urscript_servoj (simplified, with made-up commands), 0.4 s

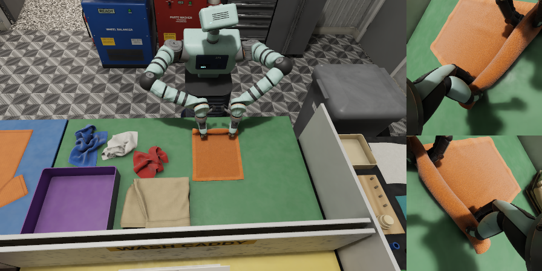R joints 102 48 -90 104 103 -81 96, 499 -67 826, -40 -5 -91, 91 12 -41, 7, tips 13 31 103, 18 49 104, 3 51 104. L joints 121 48 -118 106 106 -56 88, 498 96 826, -41 5 -91, -91 11 41, 7, tips 14 -31 103, 17 -50 104, 3 -50 104. Torso joints 162. Base. Camera 1321 -165 1953, -58 7 -81, 6 100 5
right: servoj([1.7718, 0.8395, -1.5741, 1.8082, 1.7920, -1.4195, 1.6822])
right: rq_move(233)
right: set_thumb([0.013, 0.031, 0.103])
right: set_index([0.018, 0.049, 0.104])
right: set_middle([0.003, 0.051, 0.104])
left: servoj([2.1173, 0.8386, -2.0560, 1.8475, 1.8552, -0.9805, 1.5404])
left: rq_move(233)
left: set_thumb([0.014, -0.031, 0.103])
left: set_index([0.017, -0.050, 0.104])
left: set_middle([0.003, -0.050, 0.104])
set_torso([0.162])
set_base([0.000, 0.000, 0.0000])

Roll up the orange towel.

right: servoj([1.7752, 0.8152, -1.5692, 1.7262, 1.9222, -1.4536, 1.6019])
right: rq_move(255)
right: set_thumb([0.013, 0.036, 0.102])
right: set_index([0.018, 0.046, 0.103])
right: set_middle([0.003, 0.048, 0.103])
left: servoj([2.0943, 0.8235, -2.0292, 1.7703, 2.0171, -1.0396, 1.4208])
left: rq_move(255)
left: set_thumb([0.014, -0.037, 0.101])
left: set_index([0.017, -0.045, 0.103])
left: set_middle([0.003, -0.048, 0.103])
set_base([0.000, 0.000, -0.0003])
